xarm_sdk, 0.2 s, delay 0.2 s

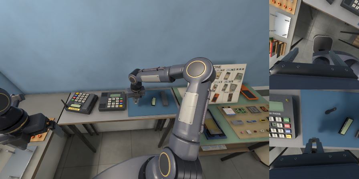R 492 -207 89, 0 0 -100, -16 -99 0, 14. L 300 231 290, 0 0 -100, 0 -100 0, 110. Base. Camera 47 -29 703, 65 -25 -72, -35 -93 0
right.set_servo_cartesian([491.8, -207.1, 88.6, -179.9, 0.2, -9.0])
right.set_gripper_position(106)
left.set_servo_cartesian([299.6, 231.4, 289.8, -179.9, 0.1, 0.0])
left.set_gripper_position(850)
base.move(0.0, 0.0, 0.0)

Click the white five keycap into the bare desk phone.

right.set_servo_cartesian([536.6, -135.5, 88.2, -180.2, 0.1, -57.8])
right.set_gripper_position(0)
left.set_servo_cartesian([299.8, 231.8, 289.3, -179.9, 0.1, 0.0])
base.move(0.1, 0.0, 0.0)
